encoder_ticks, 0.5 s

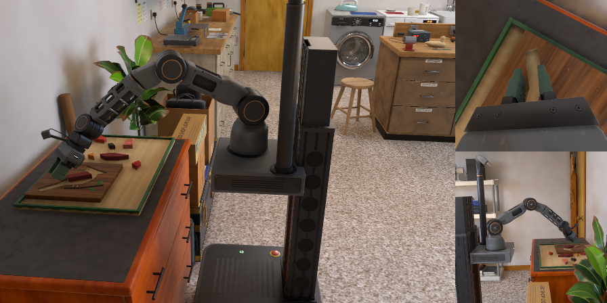R joints -16 55 77 61 18 103, 691 230 72, 53 42 -74, 63 -78 0, 24. Torso joints 444. Base. Camera 47 1514 755, 5 -91 -41, -100 -7 1
1869,2668,2919,2741,2247,3216,24,444,0,0,2048

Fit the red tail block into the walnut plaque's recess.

1876,2609,3021,2787,2215,3186,41,444,0,0,2048
